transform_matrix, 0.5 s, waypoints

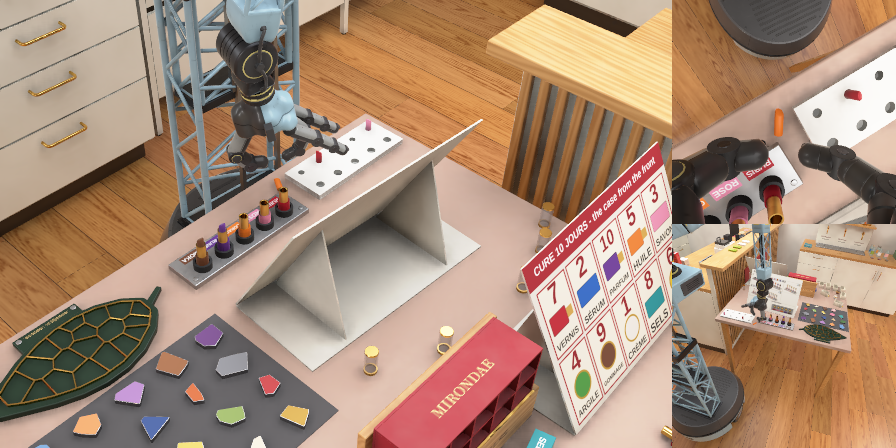R 402 -291 920, -3 22 -98, 48 86 18, 26, tips 0 -26 158, 30 125 157, 0 23 160, -30 125 157. Base. Camera 1425 -1145 1982, -52 52 -68, 69 72 2
matrix: -0.878 0.478 -0.027 0.402 0.461 0.860 0.220 -0.291 0.128 0.181 -0.975 0.920; gripper: 0.026; thumb: 0.000 -0.026 0.158; index: 0.030 0.125 0.157; middle: 0.000 0.023 0.160; ring: -0.030 0.125 0.157
base: 0.000 0.000 0.000

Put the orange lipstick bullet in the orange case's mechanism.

matrix: -0.869 0.495 -0.022 0.397 0.478 0.848 0.229 -0.283 0.132 0.188 -0.973 0.878; index: 0.030 0.126 0.156; ring: -0.030 0.124 0.157
